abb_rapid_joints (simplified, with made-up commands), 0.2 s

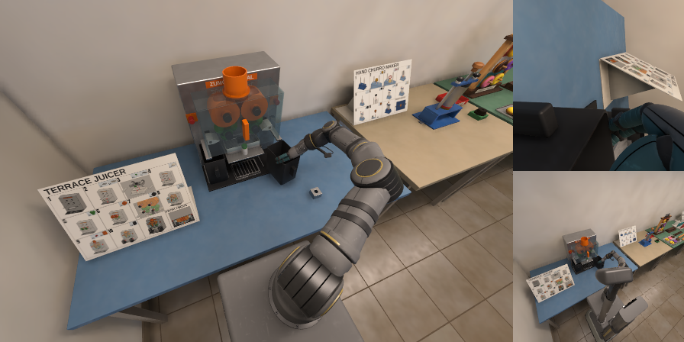R joints 69 69 53 68 1 67 -152, 529 -207 156, 58 12 -81, -19 98 0, 81, tips 12 -13 102, 18 92 103, 3 87 106. Torso joints 579. Base. Camera 12 130 786, 60 -23 -77, -36 -93 0
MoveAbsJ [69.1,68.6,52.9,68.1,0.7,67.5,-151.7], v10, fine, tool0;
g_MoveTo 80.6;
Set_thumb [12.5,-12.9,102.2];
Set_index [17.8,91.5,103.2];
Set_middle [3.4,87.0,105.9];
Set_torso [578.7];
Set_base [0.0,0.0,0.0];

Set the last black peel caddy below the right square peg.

MoveAbsJ [70.4,67.2,53.1,71.7,2.1,61.9,-149.2], v80, fine, tool0;
g_MoveTo 74.8;
Set_thumb [11.6,15.2,106.3];
Set_index [17.2,71.6,108.1];
Set_middle [2.9,75.2,106.6];
